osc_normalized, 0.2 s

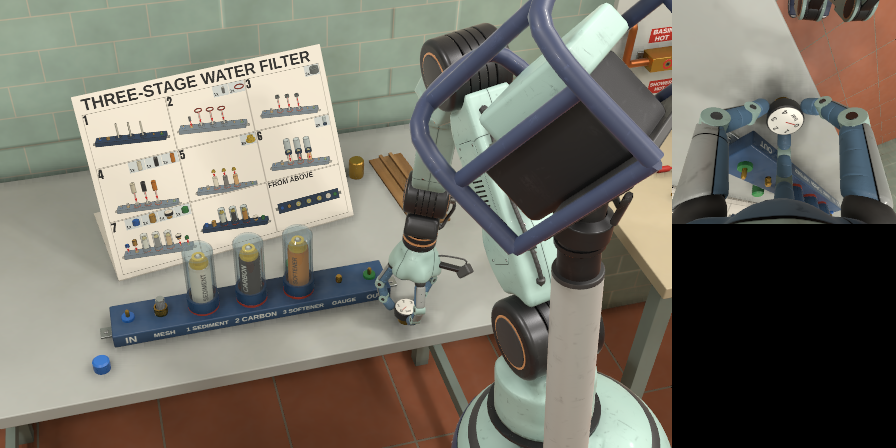R 227 -251 31, 6 11 -99, 49 86 12, 42, tips 0 -28 147, 26 15 146, -26 15 146. Base. Camera -3 930 1266, 22 -72 -65, -95 -30 1

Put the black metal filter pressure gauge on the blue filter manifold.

[0.000, 0.000, 0.000, 0.000, 0.000, 0.000, 0.64, 0.000, 0.006, -0.006, -0.015, -0.009, 0.000, 0.020, -0.017, 0.000, 0.000, 0.000, 0.000]
